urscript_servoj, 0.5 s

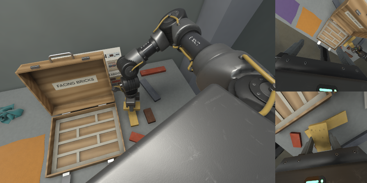R joints 83 33 -120 111 -59 -17 112, 425 -241 119, 0 0 -100, 80 -60 0, 50. L joints 139 16 -133 78 -77 50 140, 565 246 576, 0 0 -100, 0 -100 0, 110. Torso joints 931. Base. Head -37 54. Camera 108 -44 777, 46 -35 -81, -61 -80 0
servoj([1.4562, 0.5712, -2.1004, 1.9347, -1.0364, -0.2906, 1.9560]) # right
rq_move(140) # right
servoj([2.4278, 0.2781, -2.3165, 1.3677, -1.3513, 0.8793, 2.4389]) # left
rq_move(0) # left
set_torso([0.931])
set_base([0.000, 0.000, 0.0000])
set_head([-0.6501, 0.9497])

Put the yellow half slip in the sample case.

servoj([1.4151, 0.2795, -2.0736, 1.6811, -1.0327, -0.2064, 1.8223]) # right
rq_move(163) # right
servoj([2.4274, 0.2782, -2.3153, 1.3685, -1.3511, 0.8788, 2.4405]) # left
set_base([0.000, 0.000, 0.0001])
set_head([-0.6478, 0.9492])
